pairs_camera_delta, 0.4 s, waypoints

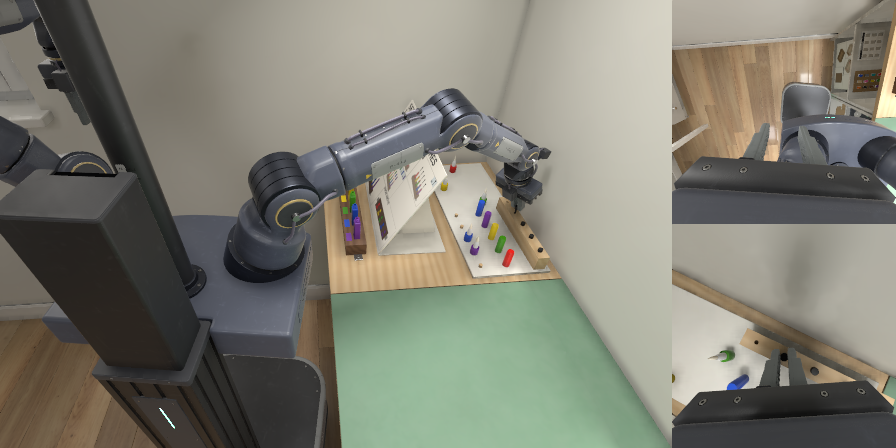R 521 -56 1125, 35 52 78, 58 54 -62, 10. L -514 -226 842, 2 75 66, 100 4 -8, 40. Base. Camera 806, -2 -74 -67

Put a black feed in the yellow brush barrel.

R: position x=-18 y=-47 z=-39 rotation rx=-0.2 ry=-0.3 rz=+0.4 grip=-10 | L: position x=+0 y=+0 z=+0 | base forward=+0 left=+0 turn_left=+0.0
